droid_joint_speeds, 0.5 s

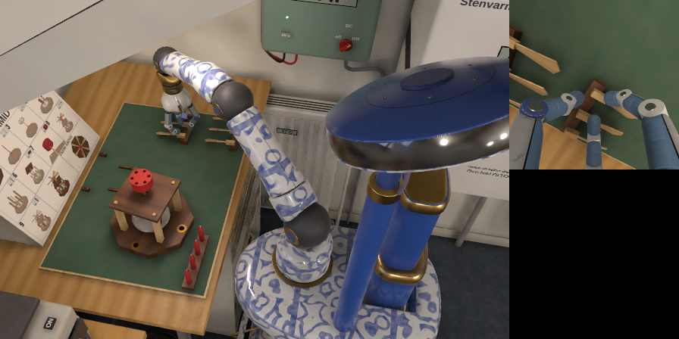R joints 38 47 -4 63 1 73 -44, 487 -379 883, -7 1 -100, 100 4 -7, 30, tips 0 -23 147, 20 11 146, -20 11 147. Torso joints 448. Base. Camera 52 721 2062, 12 -63 -77, -98 -19 0

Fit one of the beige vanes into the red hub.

[0.00, 0.03, -0.01, -0.01, 0.01, -0.02, 0.06, 0.79, 0.000, 0.000, 0.000, 0.000, 0.000, 0.000, 0.000, 0.000, 0.000, 0.000, 0.000, 0.000, 0.000]
